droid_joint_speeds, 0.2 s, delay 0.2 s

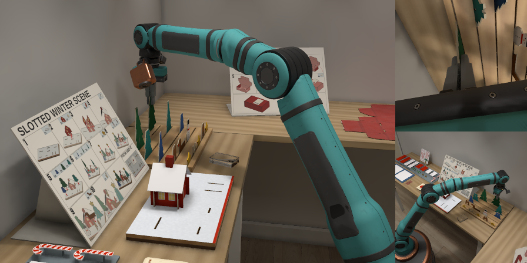R joints 21 30 60 0 89 -125, 890 -324 146, 1 0 -100, -97 -24 -1, 2. Base. Camera 104 933 548, 41 -85 -33, -90 -43 0

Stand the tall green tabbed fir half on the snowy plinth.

[-0.14, -0.29, 0.20, 0.00, 0.09, 0.14, 1.00, 0.000, 0.000, 0.00]
